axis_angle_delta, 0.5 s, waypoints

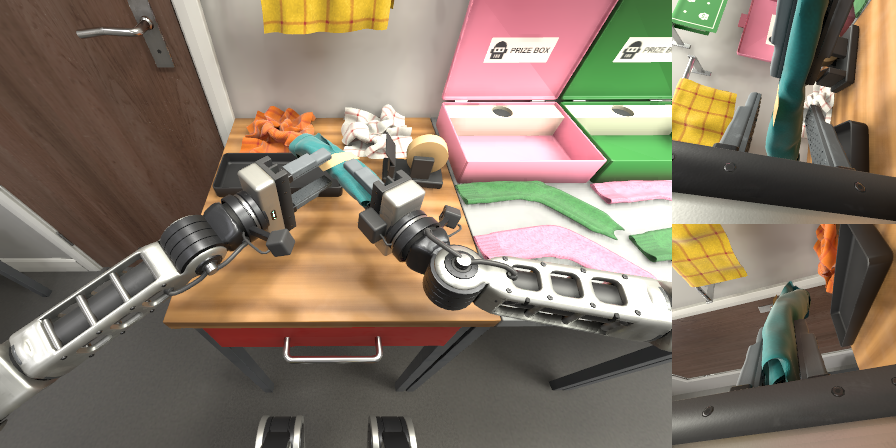R 455 -25 936, 84 54 0, 0 0 -100, 22. L 462 22 938, 67 -74 0, 0 0 -100, 44. Base. Head 0 52. Camera 115 0 1249, 62 0 -79, 0 -100 0

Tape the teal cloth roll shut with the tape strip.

right position: 0.0 0.0 0.0; rotation: 0.59 -0.81 -0.03 0.1; gripper: 1.2
left position: 1.1 -1.5 -0.1
base: 0.0 0.0 0.0
head: 0.0 0.4
